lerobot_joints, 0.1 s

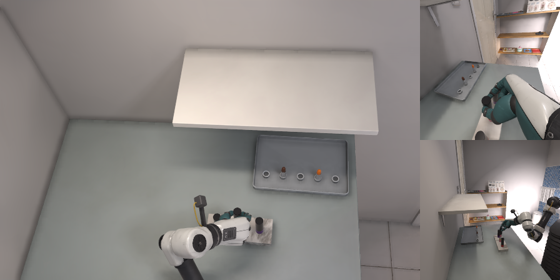R joints 31 8 112 -47 -112 107, 471 -413 148, 58 -33 -75, -52 -85 -3, 9, tips 15 30 124, 16 63 125, 6 45 63, -10 43 56, -22 42 51. Torso joints 241. Base. Camera -42 -217 1438, 51 -15 -85, -43 -90 -10
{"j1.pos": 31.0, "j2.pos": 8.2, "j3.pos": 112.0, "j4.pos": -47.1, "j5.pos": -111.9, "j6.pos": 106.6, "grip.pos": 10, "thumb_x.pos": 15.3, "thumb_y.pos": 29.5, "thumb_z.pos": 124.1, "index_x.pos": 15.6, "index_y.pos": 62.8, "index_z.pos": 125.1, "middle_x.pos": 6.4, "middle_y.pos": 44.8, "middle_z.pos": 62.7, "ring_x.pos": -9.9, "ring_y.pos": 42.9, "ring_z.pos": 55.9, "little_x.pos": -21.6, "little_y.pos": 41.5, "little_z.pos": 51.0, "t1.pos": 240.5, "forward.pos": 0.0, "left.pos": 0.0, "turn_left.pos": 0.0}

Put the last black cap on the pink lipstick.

{"j1.pos": 30.4, "j2.pos": 7.5, "j3.pos": 111.3, "j4.pos": -48.5, "j5.pos": -110.6, "j6.pos": 106.6, "grip.pos": 0, "thumb_x.pos": 16.2, "thumb_y.pos": 39.8, "thumb_z.pos": 121.3, "index_x.pos": 17.5, "index_y.pos": 52.5, "index_z.pos": 122.1, "middle_x.pos": 6.4, "middle_y.pos": 44.8, "middle_z.pos": 62.7, "ring_x.pos": -10.3, "ring_y.pos": 42.3, "ring_z.pos": 56.0, "little_x.pos": -21.0, "little_y.pos": 41.2, "little_z.pos": 51.1, "t1.pos": 240.5, "forward.pos": 0.0, "left.pos": 0.1, "turn_left.pos": 0.0}
